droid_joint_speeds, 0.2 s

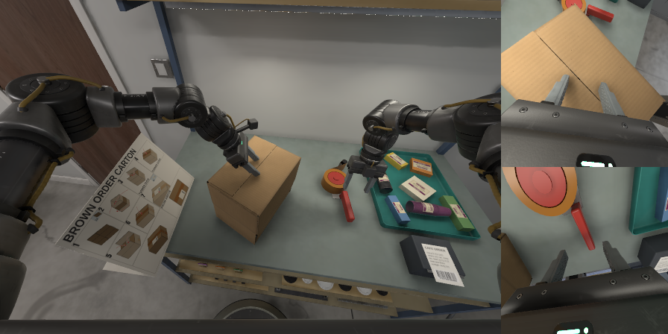R joints 92 32 -130 62 -67 31 -46, 543 -401 982, -28 7 -96, -23 -97 -1, 66. L joints 93 18 -104 91 -42 11 77, 553 -18 1099, 1 -58 -82, -100 -1 0, 56. Torso joints 892. Base. Head 0 49. Camera 127 0 1585, 65 0 -76, 0 -100 0

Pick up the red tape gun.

[-0.22, -0.17, -0.02, -0.33, -0.05, 0.02, -0.49, 0.40, 0.01, -0.01, 0.00, 0.02, 0.00, -0.02, 0.02, 0.49, 0.000, 0.000, 0.000, 0.00, 0.00, 0.00]
